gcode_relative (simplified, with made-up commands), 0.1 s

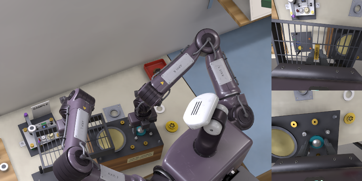R 368 -44 160, 0 -1 -100, -41 -91 1, 46. L 485 216 245, 0 0 -100, -41 -91 0, 14. Base. Camera -234 713 1802, 38 -44 -82, -69 -72 7

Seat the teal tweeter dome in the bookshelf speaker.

T1 G91 G1 X0.2 Y-0.4 Z5.8 A0.0 B0.0 C0.0 S43.5
T2 G91 G1 X0.6 Y0.1 Z-0.3 A0.0 B0.0 C0.0 S0.0
